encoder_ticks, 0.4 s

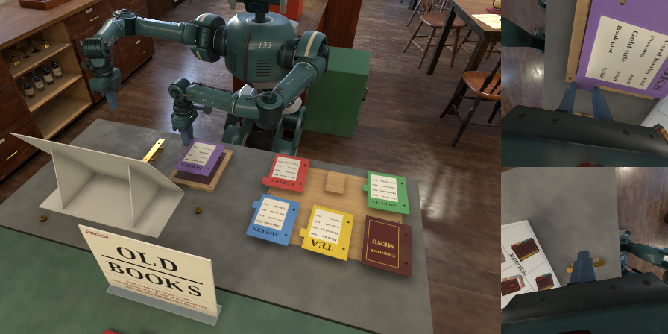R joints 114 63 -107 93 -79 95 -70, 467 -370 173, -1 0 -100, -99 -14 1, 0. L joints 80 -6 -85 80 80 -95 4, 398 -118 54, 0 1 -100, 99 15 0, 29. Torso joints 341. Base. Camera 1203 509 820, -67 -31 -67, -42 91 1
3349,2763,835,3102,1153,3129,1256,0,2963,1979,1082,2956,2953,969,2091,29,341,0,0,2048

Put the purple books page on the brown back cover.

3349,2763,835,3102,1153,3129,1256,0,2957,1975,1077,2948,2946,976,2087,0,342,0,0,2048
